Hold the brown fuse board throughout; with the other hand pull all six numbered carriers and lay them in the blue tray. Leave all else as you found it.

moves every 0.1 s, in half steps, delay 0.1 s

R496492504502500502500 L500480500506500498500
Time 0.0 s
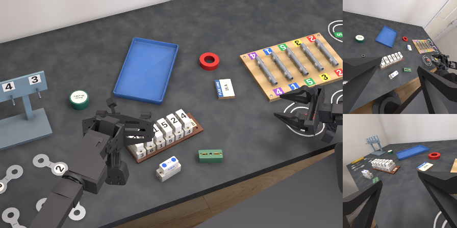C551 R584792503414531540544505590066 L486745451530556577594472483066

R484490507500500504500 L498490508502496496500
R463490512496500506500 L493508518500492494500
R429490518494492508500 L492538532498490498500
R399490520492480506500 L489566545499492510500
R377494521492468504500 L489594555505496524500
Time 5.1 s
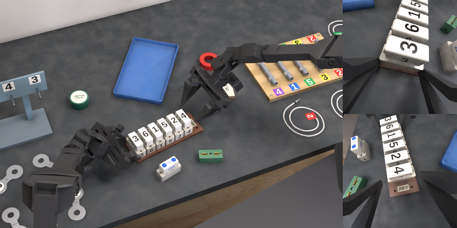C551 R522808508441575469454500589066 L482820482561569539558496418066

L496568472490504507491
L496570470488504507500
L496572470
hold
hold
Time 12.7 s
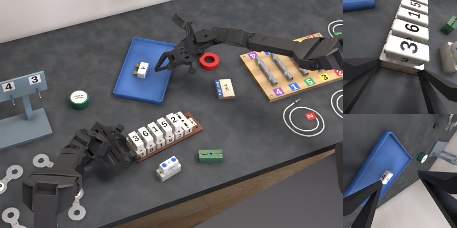C551 R505798541423564502443434451066 L482820482561569540558496419065

R533440408402552494500
R531448406402554490500
R530458404403554484500
R527464405405556480500
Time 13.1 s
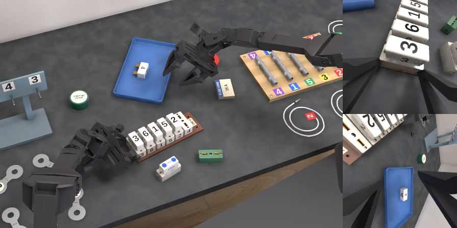C551 R511797527427568488431429515066 L482820482561569540558496419065

R525474407407558475500
R521484409410560471500
R515508413414560463500
R509526420420556461500
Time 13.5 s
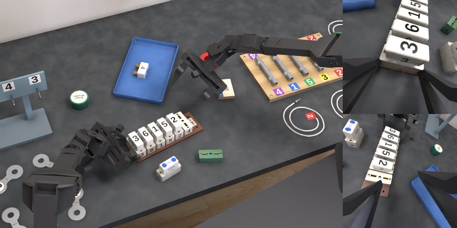C551 R516800513434571475437467571066 L482820482561569540558496419065

R495524442440544470500
R484520461461532482500
R479512479478520491500
R479502489
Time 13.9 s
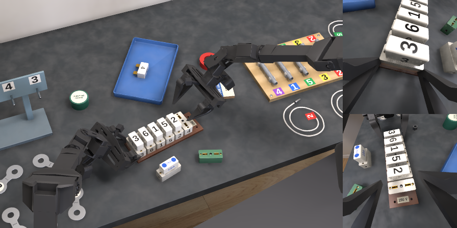C551 R515806506439572468452499588066 L482820482561569540558496419065

hold
hold
hold
hold
R476492497502500506500
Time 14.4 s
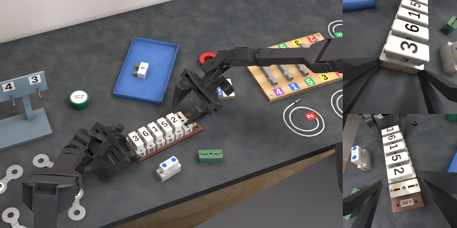C551 R515807505440573468454501589066 L482820482561569540558496419065

R466504494
R463510490504498506500
R465508488
R471498490
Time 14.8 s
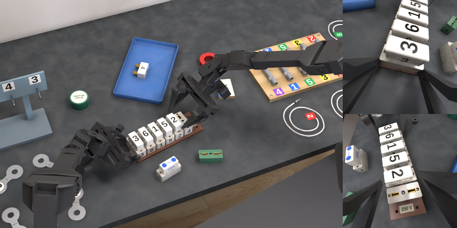C551 R512812504440573468453501588066 L482820482561569540558496419065

R476492495502498506476
hold
hold
hold
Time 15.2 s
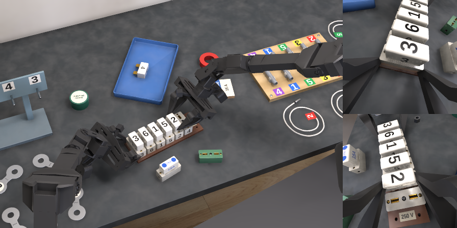C551 R511813503440573467453501588049 L482820482561569540558496419065

R484474499506500508500
R482448501519498519500
R480422503526498528490
R478420505499504514500
R475424509468508498500
R480422505495502510500
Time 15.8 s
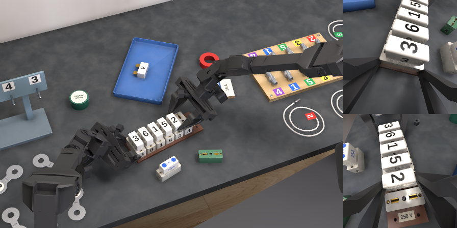C551 R510811503439572467454501589049 L482820482561569540558496419065

R486430503532496528500
R484438507513500519500
R479430509474508499500
R480424505494502508500
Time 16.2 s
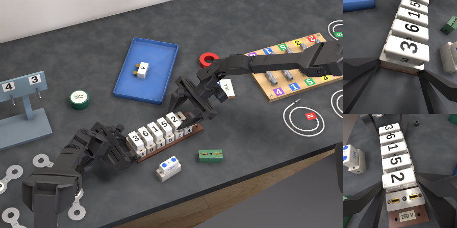C551 R511812503437572470454497589049 L482820482561569540558496419065

R486432503533494526500
R484440507515500517500
R479434509472510496500
R480422503472506498500
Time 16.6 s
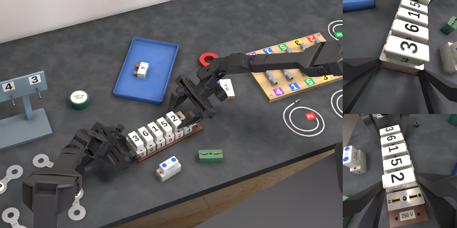C551 R511811503437572469454498589049 L482820482561569540558496419065

R484432497503498512500
R492454498525494517500
R492454496
hold
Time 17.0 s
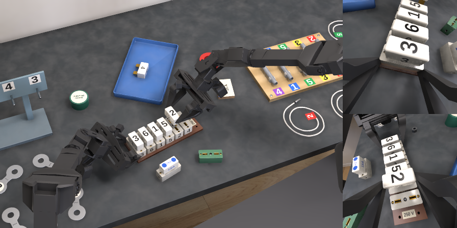C551 R509806503437570467454501589049 L482820482561569540558496419065

hold
R500440508511494513500
R509424523521486517500
R513406545545472527500
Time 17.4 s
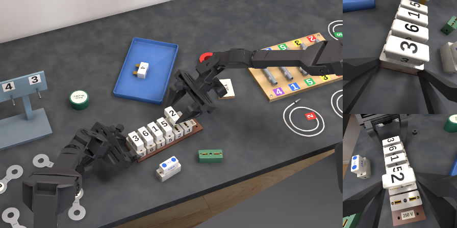C551 R509804503436570468452497588049 L482820482561569540558496419065

R516398573568460538500
R511396595590450545500
R504402604599444548500
R500428608604442542500
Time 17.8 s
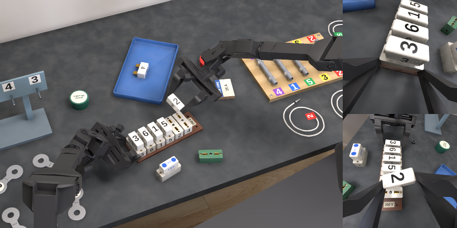C551 R512796512432569476436459565049 L482820482561569540558496419065

R498448612606442538500
R498460612608444532500
R498474612609446526500
R496486610611448518500
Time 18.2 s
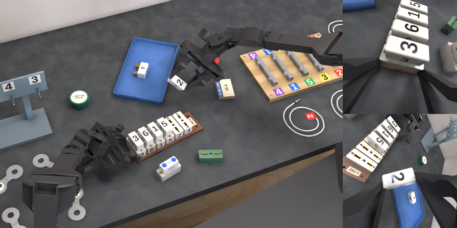C551 R513793530425565492435424495049 L482820482561569540558496419065

R492494610611448512500
R486504607612448508500
R480516603612450502500
R470534596608452498500
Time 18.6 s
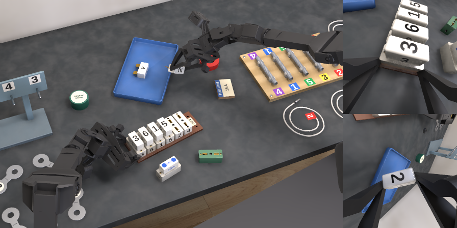C551 R512796543423563505447441439049 L482820482561569540558496419065

R457550586603456494500
R446566569585466493500
R439574555560476495500
R428556534536484500500
